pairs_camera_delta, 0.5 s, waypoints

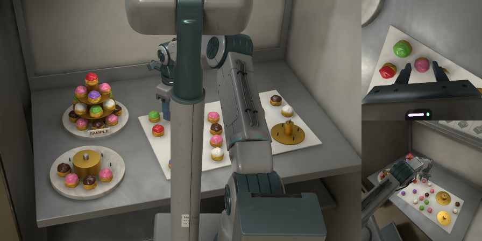R -29 -29 1738, -1 80 60, 58 -49 65, 53. Camera 1068, 1 -79 -61

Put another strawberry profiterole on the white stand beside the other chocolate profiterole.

position x=+0 y=+7 z=+5
